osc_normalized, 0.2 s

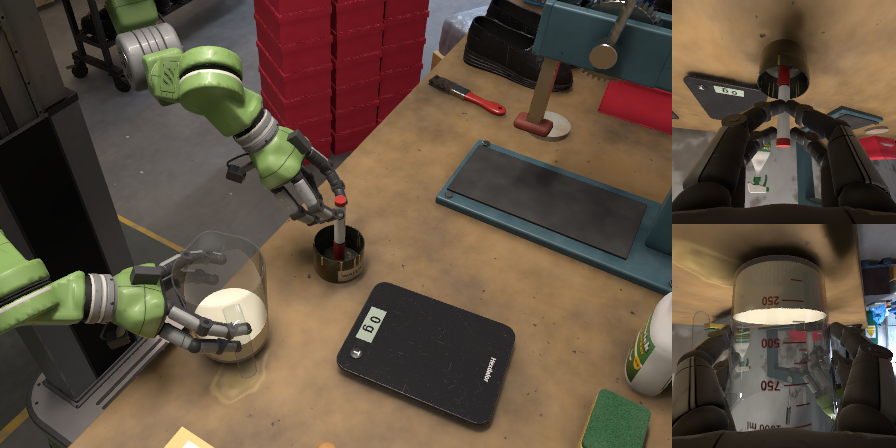R 469 -88 85, 53 72 -45, -80 59 0, 103, tips 18 -61 148, 18 58 147, -18 62 147, -18 -63 147. L 513 109 123, 56 23 -80, -38 92 0, 0, tips 18 7 146, 18 -5 147, -18 -15 147, -18 14 146. Camera 861 -443 752, -36 60 -71, 85 53 1

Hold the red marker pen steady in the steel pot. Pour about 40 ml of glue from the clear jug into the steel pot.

[0.088, 0.043, 0.137, -0.041, -0.040, -0.009, -0.41, 0.000, 0.000, 0.000, 0.000, 0.000, 0.000, 0.000, 0.000, 0.000, 0.000, 0.000, 0.000, 0.000, 0.001, 0.000, 0.000, 0.000, 0.000, 0.99, 0.000, 0.000, 0.000, 0.000, 0.000, 0.000, 0.000, 0.000, 0.000, 0.000, 0.000, 0.000]
